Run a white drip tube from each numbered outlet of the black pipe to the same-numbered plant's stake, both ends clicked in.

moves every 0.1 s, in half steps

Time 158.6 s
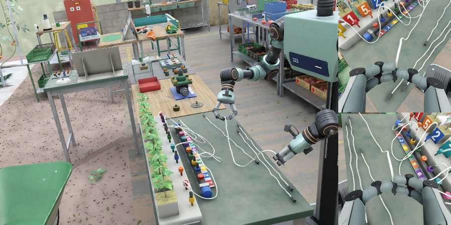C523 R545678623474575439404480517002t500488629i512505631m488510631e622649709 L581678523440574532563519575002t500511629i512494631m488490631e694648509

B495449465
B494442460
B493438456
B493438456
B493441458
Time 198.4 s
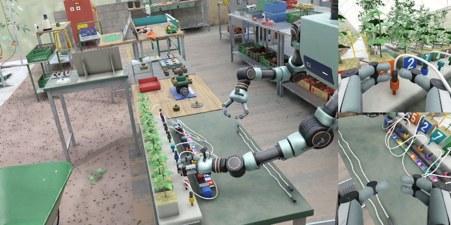C523 R557677622458574447411480542020t500481629i512518630m488518631e653648684 L488684544406504534534503594018t500518629i512483630m488483630e617654523

R504498499510494498500 L530480488t500501500i500499500m500499500
R505500503515492494500 L552474479i500501500m500501500
R506502507519488493500 L570470475
R506502507517490494500 L564476476495504497500
R505502505513494495500 L551482481490506492500
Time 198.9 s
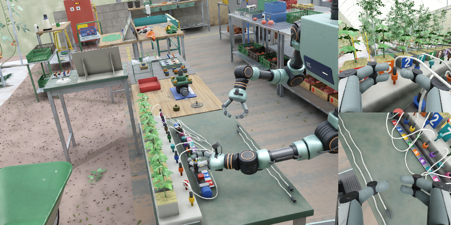C523 R557678623466582454408480532020t500481629i512518630m488518631e648652678 L500679539406506535535504594020t500519629i512482630m488482630e633661522

R503504505509494496500 L543488483486510487500
R504506509511494495500 L547492482481512482500
R507508513513492495500 L566492474474516478500
R510510516517490494500 L588492466468518471500
R514514521521488493500 L605496458465522465500
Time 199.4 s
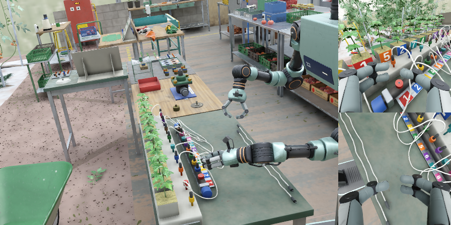C523 R559680626473588461405481524020t500481629i512518630m488518631e645654674 L516677533415530542548515586020t500519629i512482630m488482630e646664515

R514516523523488492500 L615502455460524463500
R513518526522488490500 L619508454460526463500
R513522528520488491500 L617512455460526463500
R513524528521488493500 L615518457460526463500
R515526529523488492500 L618522459459526461500
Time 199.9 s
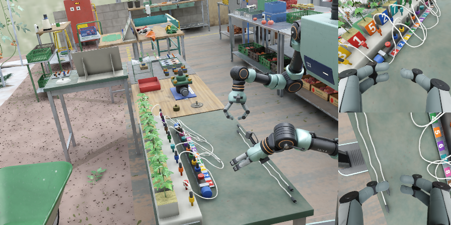C523 R562686633484596477401486509020t500481629i512518630m488518631e643657669 L547681521441570539572524566020t500519629i512482630m488482630e658661496

R515526529522488490500 L616528459459526461500
R515528529522486490500 L614534460457528459500
R513532526523486492500 L604538464457528459500
R513534526525486492500 L599542467455530458500
R512532522524488490500 L582542474457528459500
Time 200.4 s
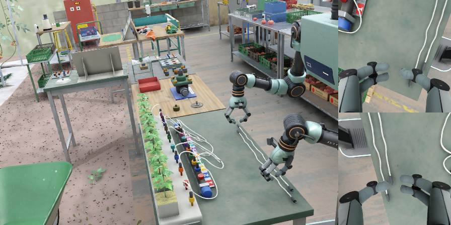C523 R566695641494600496400494495020t500481629i512518630m488518631e644660660 L576690509478596515591515538020t500519629i512482630m488482630e664661496

R510528516520488491500 L564538482462524464500
R507524511515490494500 L547534489470520470500
R506522509512494497500 L535534493478516477500
R506524507508498498500 L526536496488510486500
R505524505 L519536495
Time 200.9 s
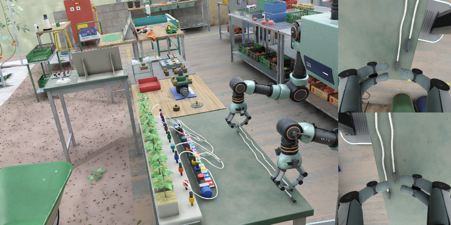C523 R568702645499600509401500487020t500481629i512518630m488518631e644663651 L589700505501600492598500521020t500519629i512482630m488482630e664664514

R502516501 L511524495
L506510499
hold
hold
hold
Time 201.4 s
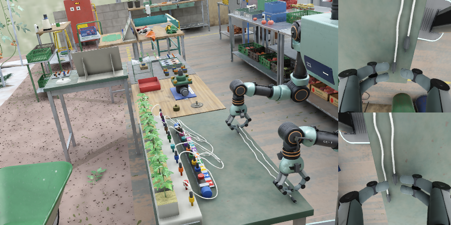C523 R568704645499600509401501487020t500481629i512518630m488518631e645663651 L590703505502600492598500521020t500519629i512482630m488482630e666663514

hold
L500498500
hold
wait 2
R502508500500496502500 L501514496500504500500
R500520500500494502500 L502528493498508500500
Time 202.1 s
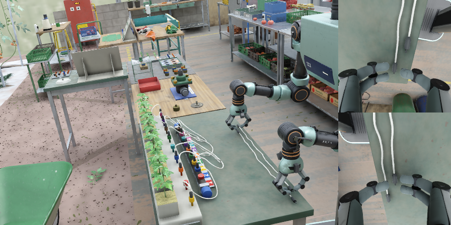C523 R567705645499600509401500486020t500481629i512518630m488518631e645663651 L590704505502600492598500520020t500519629i512482630m488482630e666663514

R500524500500494500500 L502530493498508500500
R500522500 L503524495500506500500
R500520500 L501520498
R502518500 L502518500
R502512500 L500512502
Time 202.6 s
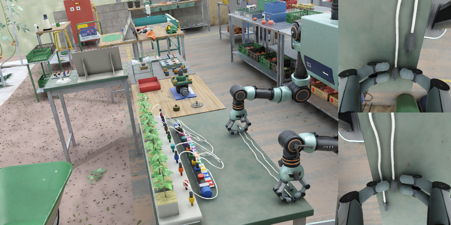C523 R567711645499600509401500483020t500481629i512518630m488518631e646663649 L590711503502600491599500516020t500519629i512482630m488482630e668663513

R502506500 L502506501
hold
hold
Rt500500501 Li500500501
Ri500500501
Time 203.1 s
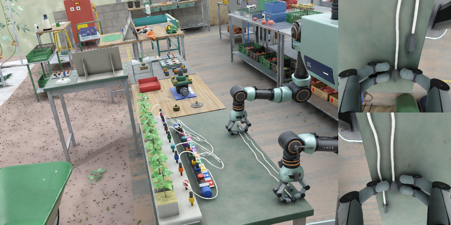C523 R567712645498600509401500483020t500481629i512518630m488518631e646663649 L590712504501600491599500516020t500519629i512482630m488482630e668663513

hold
Li500499502
Rt500505500i500495500m500495500 Lt500495500i500504501m500505500
hold
Rm500495500 Lm500505500
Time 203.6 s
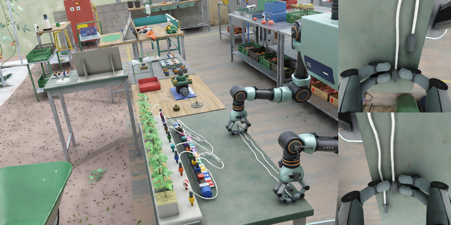C523 R567712645498600509401500483014t500484629i512515630m488515631e646663649 L590712504501600492599500516014t500516629i512485630m488485631e668663513

Rt500503500i500495500m500495500 Lt500497500i500504501m500505500
Rt500503500m500495500 Lt500497500i500504501m500505500
Ri500496500m500495500 Lt500497500i500504501m500505500
Rt500498501i500496501m500500499 Lt500502500i500504501m500499500
Rt500498500i500495500m500501499 Li500504501
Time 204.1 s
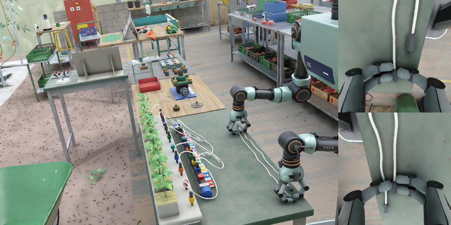C523 R567712645498600509401500483007t500486629i512510630m488510631e646663649 L590712504501600491599500516007t500514630i512490630m488489631e668663513

Ri500495500 Li500505500
Ri500495500 Li500505501
Rt500505498i500497498m500497498 Li500505501
Rt500514493i500491494m500489495
Rt500521486i500485489m500483490 L504502499t500490495i500505496m500507496
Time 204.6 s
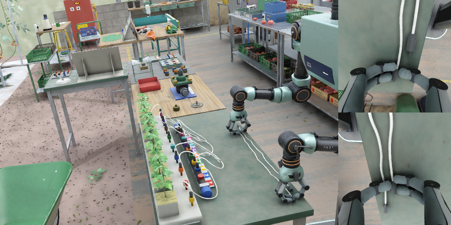C523 R567712645498600509401500483004t500487628i512506630m488510630e646663649 L590712504501600492599500516008t500516630i512496631m488488631e668663513

Rt500522484i500483488m500482489 Lt500481489i500511492m500515492
Ri500482487m500482488 Lt500476483i500517487m500520488
hold
Rt500521484m500481488
Lt500479484i500518488m500519488
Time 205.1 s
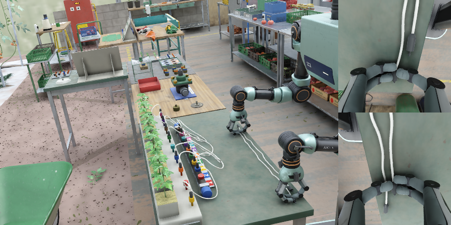C523 R567712645498600509401500483002t500489628i512506630m488510630e646663649 L590712504501600492599500516001t500511628i512496629m488490630e668663513

hold
Lt500479484
hold
hold
R502490500493504504500 L502490500508496506500
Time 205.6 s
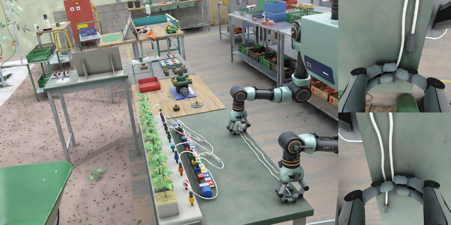C523 R567712645499600509401500483002t500489628i512506630m488510630e646663649 L590712504501600492599500516001t500511628i512496630m488490630e668663513

R500478500483510508500 L498476499515492513500
R495464495476514512500t500520485i500482488m500482489 L490462500525488517500t500480485m500519488
R489456488470518513500t500517488i500485490m500484491 L479454507532486521500t500483488i500515490m500516491
R478448479465522515500t500516490i500486492m500486493 L460448514540484527500t500483489i500515491
R467442467459526518500t500518488i500484490m500484491 L442444523546480530500t500481486i500516489m500518489
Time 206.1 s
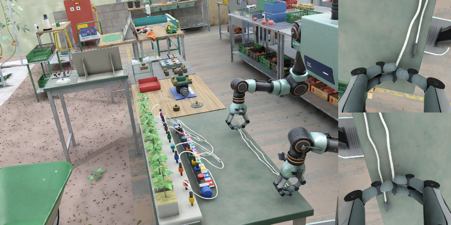C523 R564703642488598488401487499002t500489629i512506631m488510630e648658666 L584703506484598515595511528001t500511629i512496630m488490631e672658491

R454438456455528519500t500520485i500482488m500482489 L421442532551478531500t500479484i500518487m500519488
R446438447453530520500t500522483i500480486m500480487 L404444538551476533500t500478483i500519486m500520487
R441440443453528520500 L393452541550476535500
R438446439453528520500 L387458544550478535500
R438452439456526521500 L386466547547478534500
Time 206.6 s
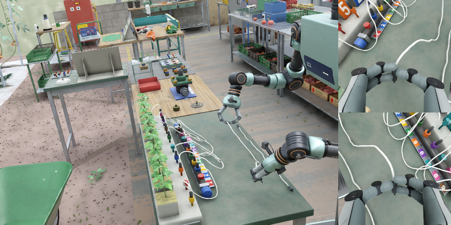C523 R549687627464582456408477532002t500489629i512505631m488510631e645655673 L558689517453574548583518553001t500511629i512496630m488490631e665656483

R439454437458526521500 L386472547547478532500
R439458437457528519500 L386478549547478532500
R439460435455528519500t500521484i500481487m500481488 L383484552547478534500
R444466442458528521500 L390494548545478534500
R450470446458528521500t500522483i500480486m500480487 L398500546545478534500
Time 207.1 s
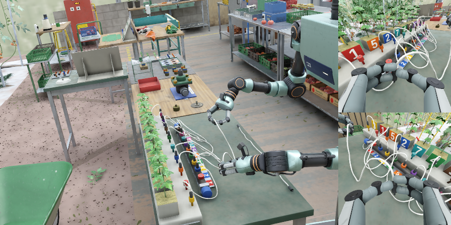C523 R531676610438553442424480562002t500489629i512505631m488510631e644661658 L528683530427533560566511574000t500511629i512496630m488490631e650662501

R461478458463524517500 L421506538540480529500
R471482466466520514500t500520485i500482488m500482489 L438510532532484523500
R479486474467520516500t500517488i500485490m500485491 L450516525517490512500
R482490478465522517500 L456518523t500481486i500517489m500518489
R490496484470520513500 L469518518t500484489i500514491m500516491
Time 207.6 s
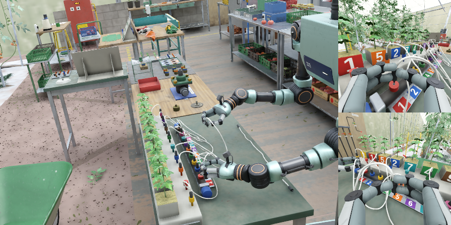C523 R522671602420523444441494581002t500489629i512505631m488509631e648664642 L510686537417506555556502583001t500511629i512496630m488490631e635661512

R498498492478516510500 L484516510500500500500
R501498498487508505500 L495508505
hold
hold
hold
